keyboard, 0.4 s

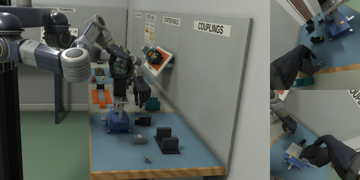R -49 280 1241, 0 100 0, 99 0 15, 44, tips 15 16 124, 24 75 125, 6 76 125, -10 43 56, -22 41 51. L 45 476 1430, 0 100 0, -44 0 90, 14, tips 15 -26 124, 15 -67 125, 6 -44 74, -10 -40 66, -22 -39 59. Base. Camera 529, 1 27 96, 100 -5 0

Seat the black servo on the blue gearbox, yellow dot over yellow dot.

R> f1 z8 thumb -1 -21 3 index 1 13 1 middle 0 12 2
